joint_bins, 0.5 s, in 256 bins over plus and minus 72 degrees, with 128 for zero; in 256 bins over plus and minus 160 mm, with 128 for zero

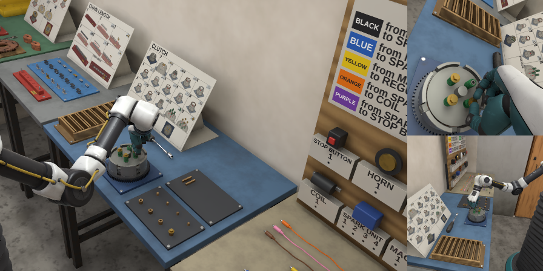R joints 31 24 81 42 -86 -35, 552 -347 950, -6 -4 -100, 82 57 -7, 0, tips 18 35 105, 19 57 107, 7 43 72, -10 41 64, -21 40 58. Torso joints 432. Base. Camera -544 -845 1852, 80 20 -57, 28 -96 7

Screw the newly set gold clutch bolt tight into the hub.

118 112 141 70 134 207 0 128 130 127 128 126 128 128 128 123 128 128 125 128 128 125 128 128 128 128
